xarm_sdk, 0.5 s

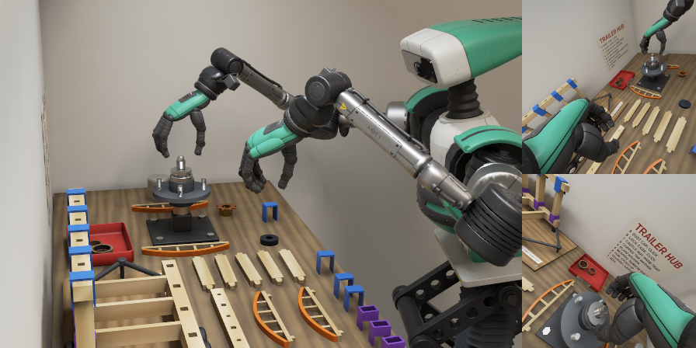R 665 -107 1059, 3 1 -100, 94 34 3, 58, tips 15 10 124, 21 83 125, 4 83 125, -12 84 122, -28 86 109. L 469 263 1115, -7 -25 -97, -97 25 0, 22, tips 15 -28 125, 21 -65 126, 4 -65 125, -13 -66 122, -27 -68 109. Base. Camera 497 1538 1541, -1 -95 -31, -100 0 2
right.set_servo_cartesian([665.1, -106.5, 1059.4, 178.3, -0.2, 109.6])
right.set_gripper_position(516)
right.move_thumb(15.1, 9.7, 124.3)
right.move_index(20.9, 83.3, 125.5)
right.move_middle(4.4, 82.8, 125.3)
right.move_ring(-12.4, 83.7, 121.7)
right.move_little(-27.8, 86.2, 109.2)
left.set_servo_cartesian([469.1, 263.3, 1115.2, 179.8, -15.0, -104.7])
left.set_gripper_position(195)
left.move_thumb(15.0, -28.4, 124.6)
left.move_index(21.0, -65.4, 125.5)
left.move_middle(3.9, -65.4, 125.4)
left.move_ring(-12.5, -65.9, 121.5)
left.move_little(-27.0, -68.3, 109.2)
base.move(0.0, 0.0, 0.0)

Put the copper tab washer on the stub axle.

right.set_servo_cartesian([664.6, -106.9, 1062.2, 178.3, -0.2, 109.6])
right.set_gripper_position(548)
right.move_thumb(15.1, 0.7, 125.3)
right.move_index(18.9, 94.3, 126.5)
right.move_middle(4.4, 64.8, 114.3)
right.move_ring(-12.4, 67.7, 116.7)
right.move_little(-26.8, 78.2, 110.2)
left.set_servo_cartesian([469.1, 263.0, 1115.2, 179.8, -15.0, -104.7])
left.set_gripper_position(199)
left.move_thumb(15.1, -27.6, 124.5)
left.move_index(21.1, -65.7, 125.7)
left.move_middle(3.9, -65.8, 125.4)
left.move_ring(-12.6, -65.9, 121.6)
left.move_little(-27.0, -68.1, 109.2)
base.move(0.0, 0.1, 0.0)
